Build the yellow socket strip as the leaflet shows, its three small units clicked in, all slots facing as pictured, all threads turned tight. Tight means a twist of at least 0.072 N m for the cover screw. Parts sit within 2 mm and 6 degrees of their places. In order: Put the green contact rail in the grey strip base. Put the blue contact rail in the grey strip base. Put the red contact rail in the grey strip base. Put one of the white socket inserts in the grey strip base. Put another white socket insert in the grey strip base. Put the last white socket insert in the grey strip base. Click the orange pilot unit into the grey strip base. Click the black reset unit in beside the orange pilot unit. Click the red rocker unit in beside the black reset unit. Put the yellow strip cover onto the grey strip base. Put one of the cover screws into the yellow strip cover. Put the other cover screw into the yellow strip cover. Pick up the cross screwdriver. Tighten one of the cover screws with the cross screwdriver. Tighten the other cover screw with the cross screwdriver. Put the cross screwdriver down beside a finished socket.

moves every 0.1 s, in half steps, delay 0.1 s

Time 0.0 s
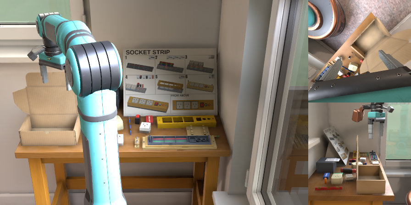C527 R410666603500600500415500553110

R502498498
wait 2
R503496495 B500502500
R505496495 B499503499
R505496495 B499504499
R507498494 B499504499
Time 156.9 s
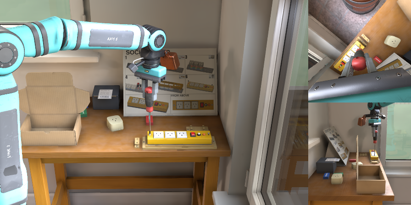C527 R497677598497600497427500568031

R498502500500654498500
R498502500500656498500
R498504500500658498500
R500502500500658500500
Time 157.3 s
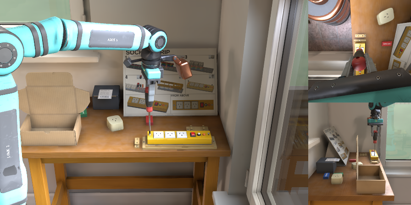C527 R497677598496600500487500599031

R500502500500658500500
R500502500500658500500
R500502500498658500500
R500502498498658500500
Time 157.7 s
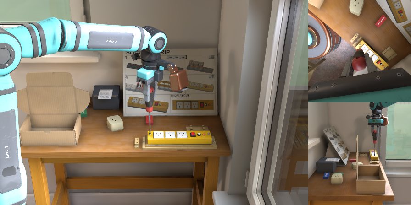C527 R497677598497600503564500577031

R500502498498656500500
R500502498498654500500
R500502498498652500500
R500502498498648500500
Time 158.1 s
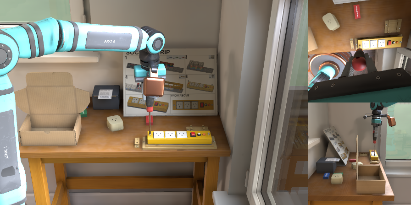C527 R497677598500600504600500496031

R500500498500616500500
hold
R500500498500534500500
hold
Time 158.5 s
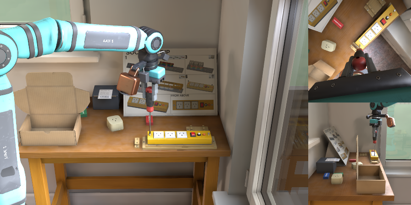C527 R497677598502600504583500444031

hold
hold
R498500498
R498500498498498500500
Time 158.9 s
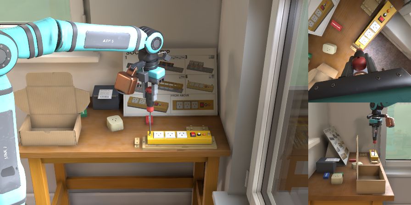C527 R497677598502600504579500439031

R498492498498478500500
R498482498498450500500
R498478498500414500500
R498480498500384500500
R498488498500364500500
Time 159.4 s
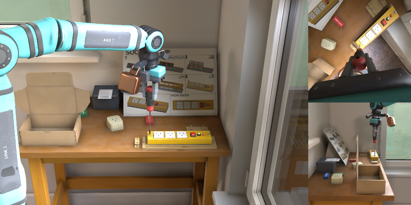C527 R497675598501600503593500463031

R498494498500356500500
R498496498500350500500
R498496498500348500500
R498496498502344500500
